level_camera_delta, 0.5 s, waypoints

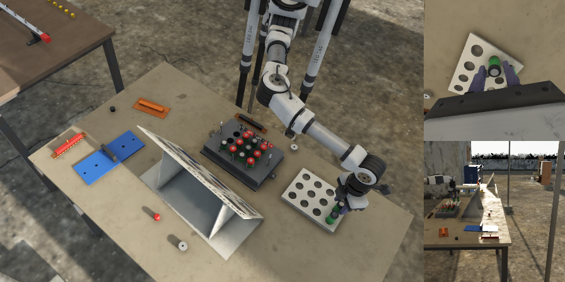R 455 979 456, -1 100 -1, 9 -1 -100, 38. Base. Camera 1839, 3 81 58, 100 -3 0

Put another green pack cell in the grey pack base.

R499480500500500500462 B500500500
